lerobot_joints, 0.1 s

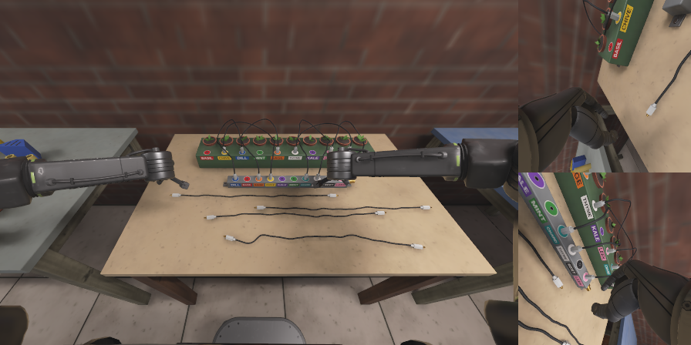R joints 102 45 -125 110 40 -79 69, 543 -288 942, -1 -56 -83, 100 -2 0, 15, tips 13 20 104, 13 59 105, 5 37 62, -8 34 55, -18 33 50. L joints 97 56 -118 111 35 -77 59, 540 336 942, 0 56 -83, -100 0 0, 14, tips 13 -21 104, 13 -59 105, 5 -37 62, -8 -34 55, -18 -33 50. Torso joints 739. Base. Camera 133 1 1409, 68 1 -73, 1 -100 0
{"right_j1.pos": 102.4, "right_j2.pos": 45.4, "right_j3.pos": -125.4, "right_j4.pos": 110.1, "right_j5.pos": 40.5, "right_j6.pos": -79.1, "right_j7.pos": 68.9, "right_grip.pos": 18, "right_thumb_x.pos": 13.0, "right_thumb_y.pos": 20.4, "right_thumb_z.pos": 104.1, "right_index_x.pos": 12.8, "right_index_y.pos": 58.7, "right_index_z.pos": 105.3, "right_middle_x.pos": 5.3, "right_middle_y.pos": 36.9, "right_middle_z.pos": 62.4, "right_ring_x.pos": -8.1, "right_ring_y.pos": 33.6, "right_ring_z.pos": 55.3, "right_little_x.pos": -17.7, "right_little_y.pos": 32.9, "right_little_z.pos": 49.9, "left_j1.pos": 96.8, "left_j2.pos": 56.2, "left_j3.pos": -117.8, "left_j4.pos": 111.1, "left_j5.pos": 35.0, "left_j6.pos": -76.6, "left_j7.pos": 59.1, "left_grip.pos": 18, "left_thumb_x.pos": 13.1, "left_thumb_y.pos": -20.9, "left_thumb_z.pos": 104.2, "left_index_x.pos": 12.8, "left_index_y.pos": -58.5, "left_index_z.pos": 104.9, "left_middle_x.pos": 5.3, "left_middle_y.pos": -36.8, "left_middle_z.pos": 62.2, "left_ring_x.pos": -8.3, "left_ring_y.pos": -34.2, "left_ring_z.pos": 55.1, "left_little_x.pos": -17.7, "left_little_y.pos": -33.1, "left_little_z.pos": 49.8, "t1.pos": 739.0, "forward.pos": 0.0, "left.pos": 0.0, "turn_left.pos": 0.0}

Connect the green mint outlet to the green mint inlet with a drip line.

{"right_j1.pos": 94.4, "right_j2.pos": 38.4, "right_j3.pos": -127.5, "right_j4.pos": 101.5, "right_j5.pos": 35.3, "right_j6.pos": -79.3, "right_j7.pos": 71.9, "right_grip.pos": 18, "right_thumb_x.pos": 13.1, "right_thumb_y.pos": 20.4, "right_thumb_z.pos": 104.1, "right_index_x.pos": 12.9, "right_index_y.pos": 58.6, "right_index_z.pos": 105.0, "right_middle_x.pos": 5.3, "right_middle_y.pos": 37.0, "right_middle_z.pos": 62.6, "right_ring_x.pos": -8.2, "right_ring_y.pos": 33.8, "right_ring_z.pos": 55.2, "right_little_x.pos": -17.9, "right_little_y.pos": 33.2, "right_little_z.pos": 49.1, "left_j1.pos": 89.1, "left_j2.pos": 49.1, "left_j3.pos": -120.0, "left_j4.pos": 103.2, "left_j5.pos": 28.1, "left_j6.pos": -77.0, "left_j7.pos": 63.9, "left_grip.pos": 18, "left_thumb_x.pos": 13.3, "left_thumb_y.pos": -21.2, "left_thumb_z.pos": 103.8, "left_index_x.pos": 12.7, "left_index_y.pos": -58.2, "left_index_z.pos": 104.9, "left_middle_x.pos": 5.2, "left_middle_y.pos": -37.0, "left_middle_z.pos": 62.1, "left_ring_x.pos": -8.4, "left_ring_y.pos": -34.2, "left_ring_z.pos": 55.2, "left_little_x.pos": -17.4, "left_little_y.pos": -33.1, "left_little_z.pos": 49.8, "t1.pos": 739.4, "forward.pos": -0.1, "left.pos": 0.0, "turn_left.pos": 0.0}
